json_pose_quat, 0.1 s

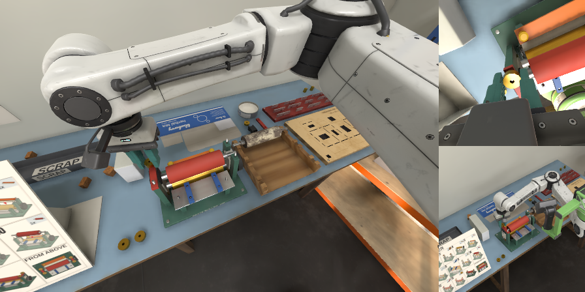R 780 235 162, 0 0 -100, -30 -95 0, 26. Base. Head -25 50. Camera 512 162 474, 58 -27 -76, -43 -91 0
{"arm": {"position": [0.780, 0.235, 0.162], "rotation": [0.001, 0.989, -0.150, -0.002], "gripper": 0.026}, "base": [0.000, 0.000, 0.000], "head": [-0.439, 0.870]}

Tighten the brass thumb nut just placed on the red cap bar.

{"arm": {"position": [0.780, 0.236, 0.162], "rotation": [0.001, 0.921, -0.389, 0.000], "gripper": 0.041}}
